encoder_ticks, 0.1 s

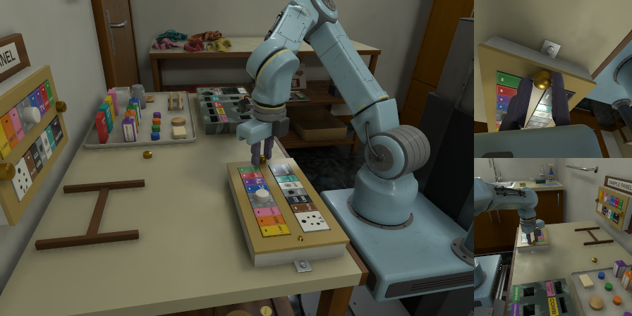R joints -112 -48 -76 129 -74 88 -90, 389 2 55, 0 0 -100, -82 -57 0, 29. Torso joints 322. Camera 576 600 388, -17 -86 -48, -98 19 2
773,1504,1185,3511,1201,3052,1018,29,322

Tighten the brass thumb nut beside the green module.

766,1478,1193,3501,1174,3089,732,29,321
